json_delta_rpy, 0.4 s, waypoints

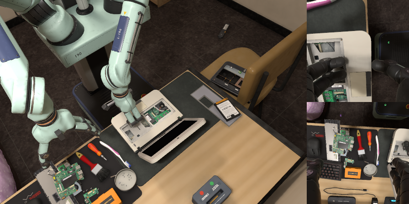R 625 -428 235, 0 0 -100, 0 100 0, 152, tips 0 -92 177, 15 90 178, -15 90 178. L 537 -176 43, -6 1 -100, -100 2 6, 53, tips 0 41 166, 15 -34 161, -15 -35 161. Camera 1094 -397 958, -48 31 -82, 64 77 -8

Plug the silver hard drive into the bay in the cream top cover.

{"right": {"position": {"x": 0.0, "y": -0.2, "z": -0.1}}, "left": {"position": {"x": 9.9, "y": 14.2, "z": 22.8}, "rotation": {"roll": 0.1, "pitch": -0.3, "yaw": -0.1}, "grip": 0.40, "thumb": {"thumb_x": 0.0, "thumb_y": 0.9, "thumb_z": 1.8}, "index": {"index_x": 0.0, "index_y": -6.0, "index_z": 7.9}, "middle": {"middle_x": 0.0, "middle_y": -5.9, "middle_z": 8.8}}}
